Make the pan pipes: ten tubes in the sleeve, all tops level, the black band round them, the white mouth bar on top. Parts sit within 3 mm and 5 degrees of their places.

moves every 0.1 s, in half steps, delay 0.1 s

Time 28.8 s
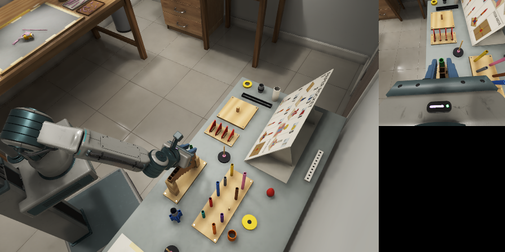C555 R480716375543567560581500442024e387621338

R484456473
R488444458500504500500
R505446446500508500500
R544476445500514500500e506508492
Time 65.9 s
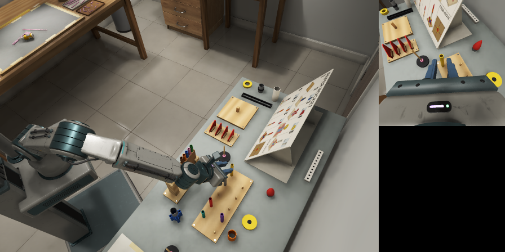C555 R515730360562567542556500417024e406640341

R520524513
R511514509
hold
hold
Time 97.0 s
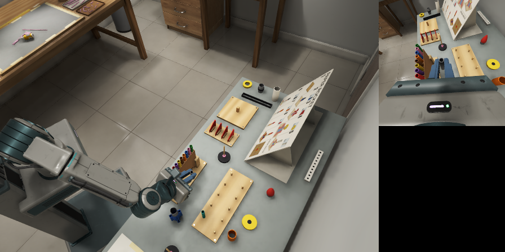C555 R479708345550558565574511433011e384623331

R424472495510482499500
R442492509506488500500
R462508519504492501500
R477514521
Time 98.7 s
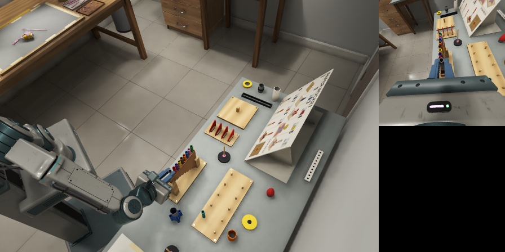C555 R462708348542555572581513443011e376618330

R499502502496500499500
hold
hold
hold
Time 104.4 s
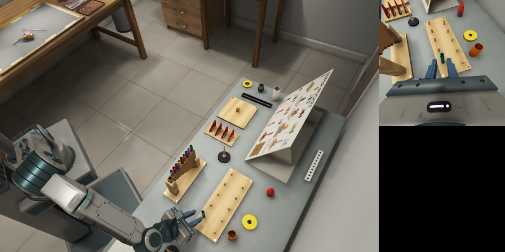C555 R483736316559565548563500423024e390640318

R525526520
R522524517
R513512509
R505506503
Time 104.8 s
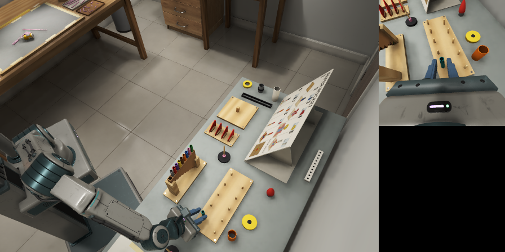C555 R488741320558565548563500423024e394644318

hold
R501500502500500500493
hold
R498498501500500500493
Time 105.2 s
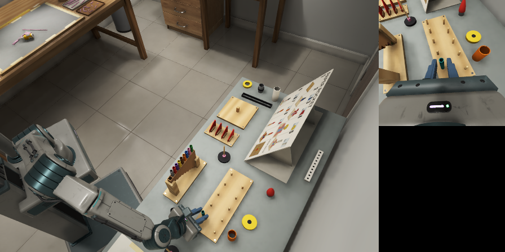C555 R489742320559565548563500423017e395645318

hold
R500500500500500500496
hold
R500500500500500500496
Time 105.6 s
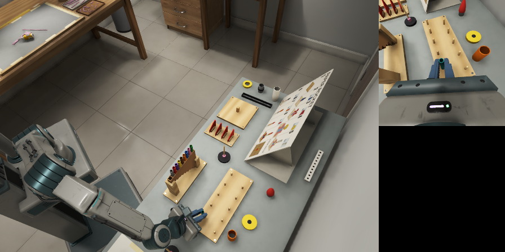C555 R489742320559565548563500423011e395645318

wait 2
R500474500
R498446501
R493420506500498500500
R485412513502496501500e471446521
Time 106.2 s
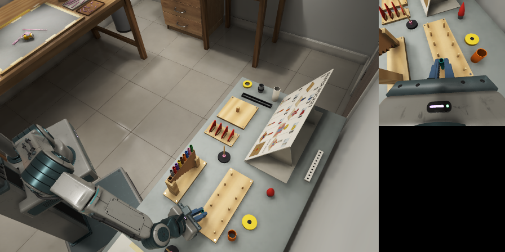C555 R488737320559565548563500423011e393641320

R465416529509488502500
R444428543515482500500
R434434551516480499500
R431436556517480501500
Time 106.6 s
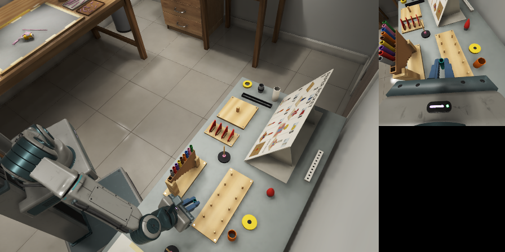C555 R481719326555563555569504427011e386630324

R430438554517478501500
R432444553517478501500
R445466547513484500500
R459488543508490500500
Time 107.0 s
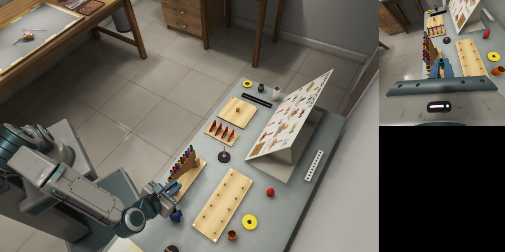C555 R467706337545556570578512439011e377621327

R473506535
R482512524
R489510514
hold
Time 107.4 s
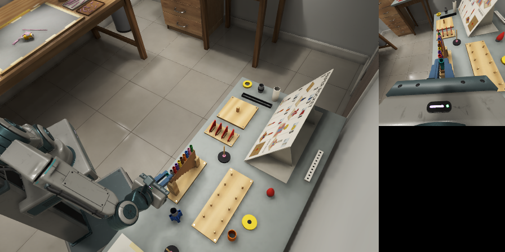C555 R460706344542553573581514443011e375618329

hold
hold
R501508504
R502514508
R502514506
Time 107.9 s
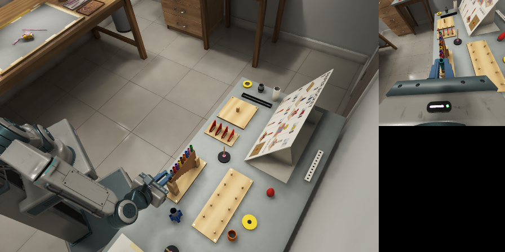C555 R460707345542553573581514443011e375618329

R501510502
R501506496
R501506496
R500506500491500498500
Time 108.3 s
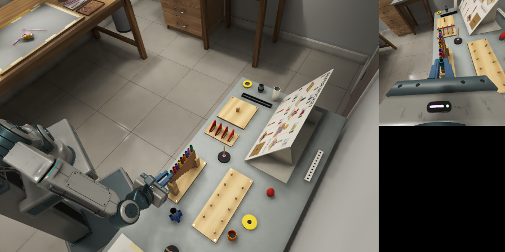C555 R460710346542553573581515443011e376619328

R498506507482500497500
R498502507485500498500
hold
hold
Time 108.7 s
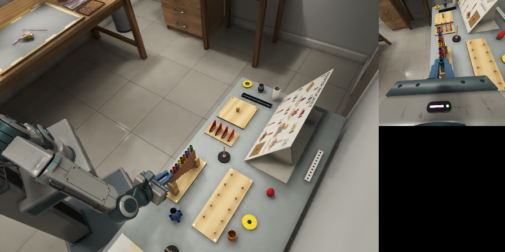C555 R460711346543559569581509442011e375617331

hold
R501500502
hold
hold
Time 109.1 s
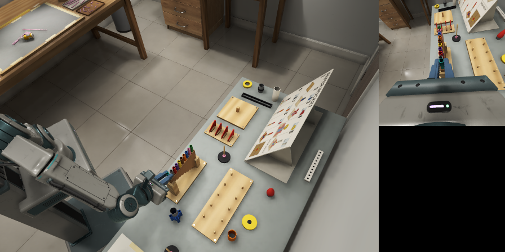C555 R460711346543559569581509442011e375617331

R499504502493500498500
R498514507484500496500
R498522509480500497500
R500528506487500500500
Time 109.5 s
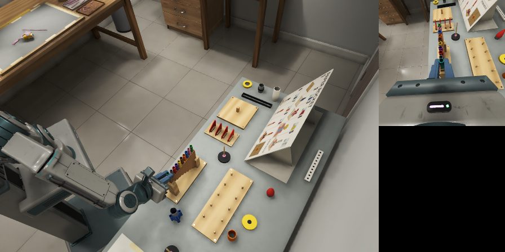C555 R460713347544563564581503442011e375616333

R501522502494500500500
R500512500
hold
hold
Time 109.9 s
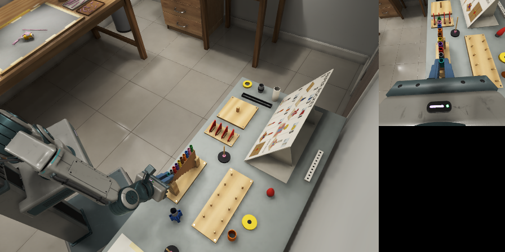C555 R460716348544566561581500442011e376616333

R500500500500500500513
hold
hold
R493484490
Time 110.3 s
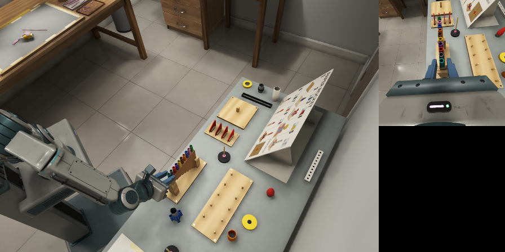C555 R460716348544566561581500442024e376616333

R483462476500500500520
R473442479500502500500e459470516
R465434496500504500500
R465446531500508500500
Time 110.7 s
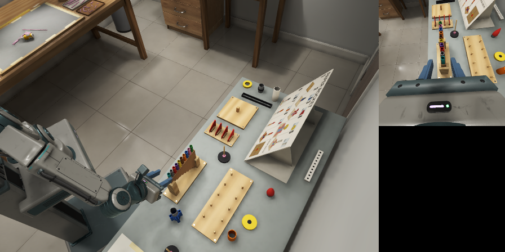C555 R456708344545566561581500441044e371612335

R472468575500512500500
R478486602500514500500
R479490608498514501500
R478490609498514501500
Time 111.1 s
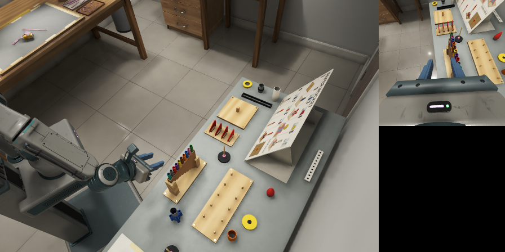C555 R449702360550566556575500434044e361603347

R478490609501514502500
R478490609501514502500
R478490609500514500500
R478488609500514500500
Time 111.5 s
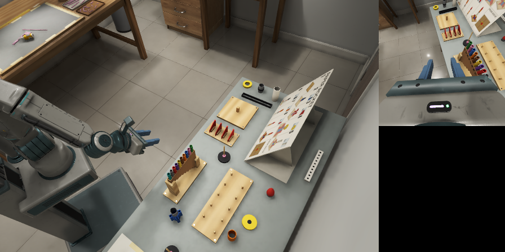C555 R445699383555567550568500426044e353598362

R477488607500514500500
R479488606500514500500
R478490609500514500500
R478490604500514500500
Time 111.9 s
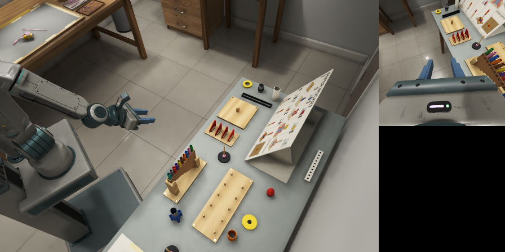C555 R440697406560567544559500419044e344596374

R480490595500512500500
R483490584502512499500
R486492567502510499500
R490496543
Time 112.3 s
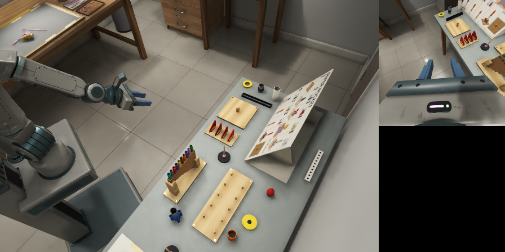C555 R435695425564567538552500414044e339595379

R495498520501502502500
hold
hold
hold
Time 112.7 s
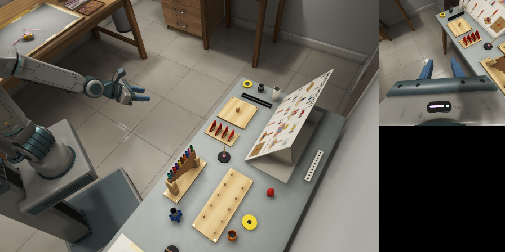C555 R434695429564567537550500414044e339595380

B502500500
B510500500
B523500501
B537500501
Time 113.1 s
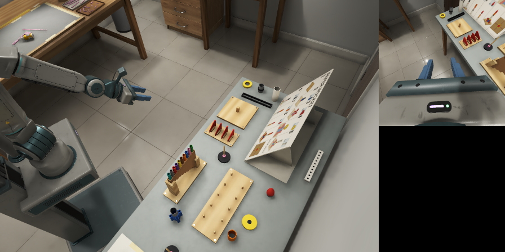C555 R436695430564567538550500414044e340595380

B548500502
B556500502
B562500503
B564500503
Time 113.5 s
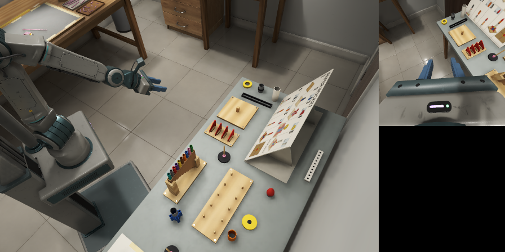C555 R453695443564567538551500414044e356595391

B564500503
B560500503
B553500502
B543500502
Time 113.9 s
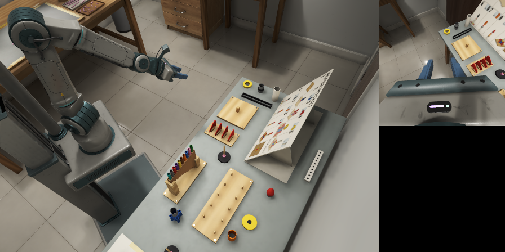C555 R475695459563567538551500414044e378595406

B531500501
B518500501
B507500499
B502500493
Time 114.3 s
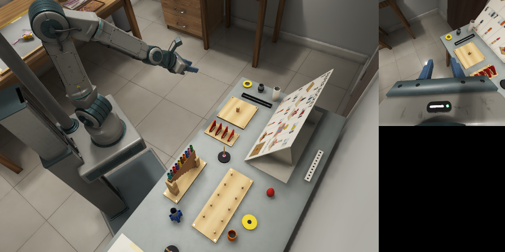C555 R485695466563567538552500414044e390595415

B502500484
B504500474
R502502499 B506500465
R501500498 B508500456
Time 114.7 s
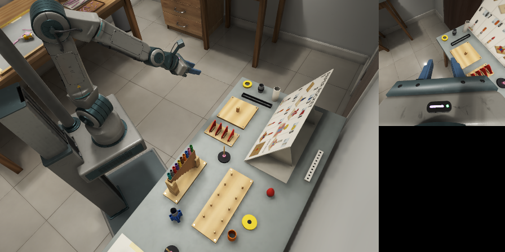C555 R488695461565567535547500412044e391595415

B510500449
B511500442
B512500436
B513499430
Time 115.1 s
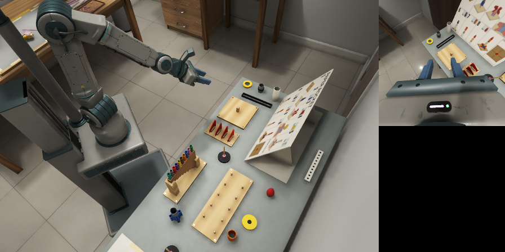C555 R500695444570567525533500406044e396595414

R501500498 B514499425
R501500498500502500500 B514499421
B515499418
B516499416
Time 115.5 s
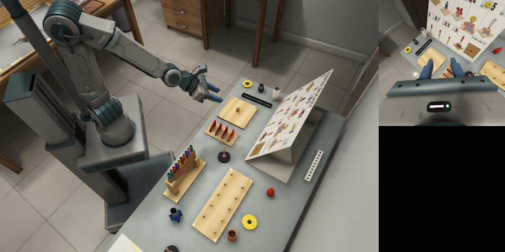C555 R511695417574567508511500401044e403595411

B516499415
B516499414
B515499415
B515499417
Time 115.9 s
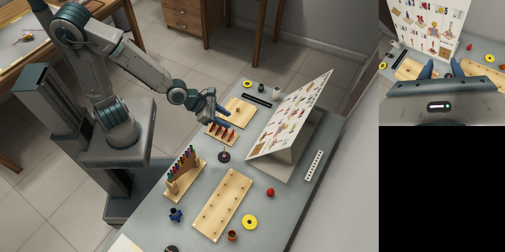C555 R517695385573567490486500401044e411595406

B515499421
B514499425
B513499430
B512499435
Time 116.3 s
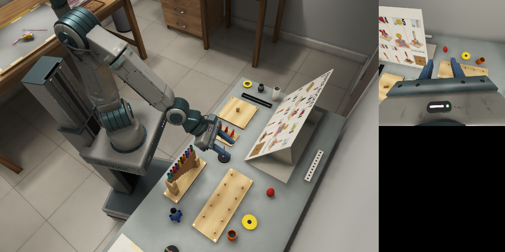C555 R515695356569567473464500407044e416595399

B511499442
R501500502 B510499450
B508499459
B506499467
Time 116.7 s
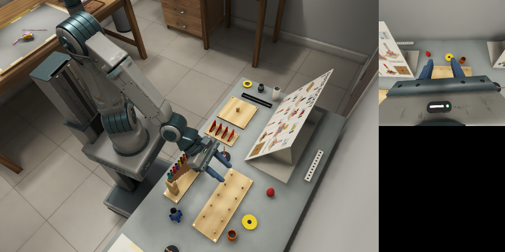C555 R510695335564567462449500414044e419595394

B504499476
R500500500 B503500485
R501500502500498500500 B502500494
hold
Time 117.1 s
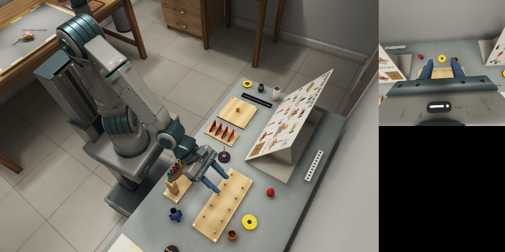C555 R506695327561567458444500417044e420595391

hold
hold
R529496506501490504512
R558494512504480507500
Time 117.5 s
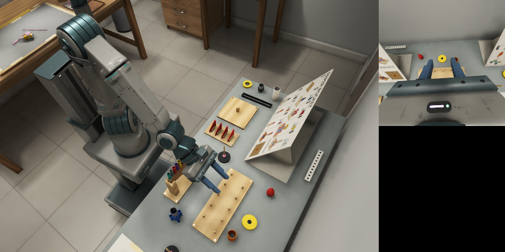C555 R507695327562567459445500417044e420595391

R570492513505476509500
R570488513504476507500e484516396
R571484515502476508500e482526382
R582484530502474508500e497536376
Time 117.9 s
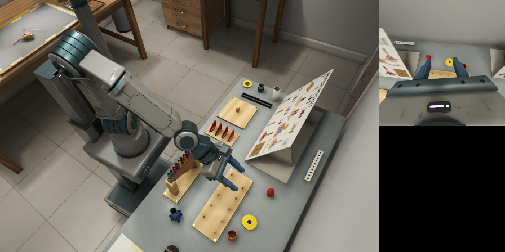C555 R522693331563572472460499408056e419597376

R590484545504474507500e517540389
R582484568504478505500
R567486587503486503500
R548486601499496498500
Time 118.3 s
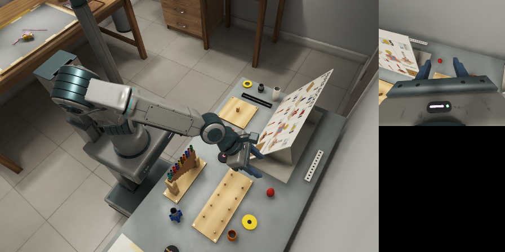C555 R539690342563576484476500403056e423604355

R533488607499502496500
R526488611498504494500
R523490608498506494500
R523490606498506494500
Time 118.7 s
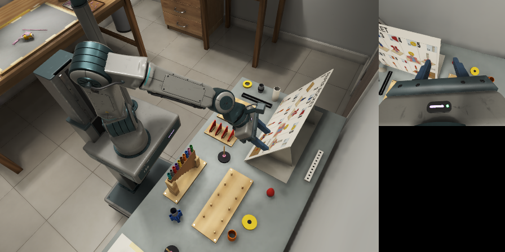C555 R546687364565574483475500403056e431600368

R523490608499506496500
R523492608501508496500
R521498608501508496500
R517510608499508496500e552516508
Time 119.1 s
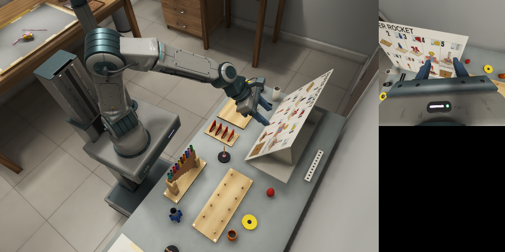C555 R551685387567572479470500405056e437599379

R514520606499508496500e564522504
R511534603499508496500
R506544600499508496500
R500556594499510498500
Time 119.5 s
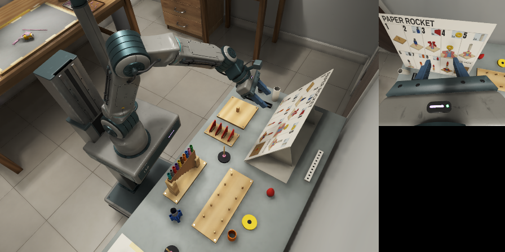C555 R554691409567569474464500407056e450604381

R495564591499510498500
R494570587499508498500
R494570585499508498500
R493572583500510500500
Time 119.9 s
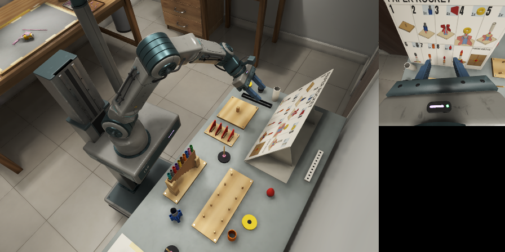C555 R553704429566568469458500409056e468612388

R493572583500510500500
R493572583500510500500
R493570581499510498500e559570566
R493570583499508498500
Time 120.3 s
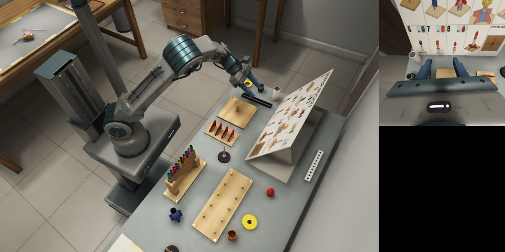C555 R551719446564568464451500413056e482625402

R495570583499508498500
R493570583499508498500
R492566579500508500500
R495552562500508500500
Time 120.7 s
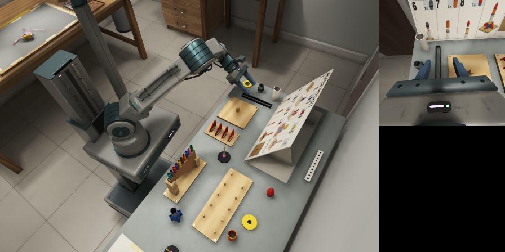C555 R550734464562567459446500416056e492641418

R497534540
R497518520
hold
hold
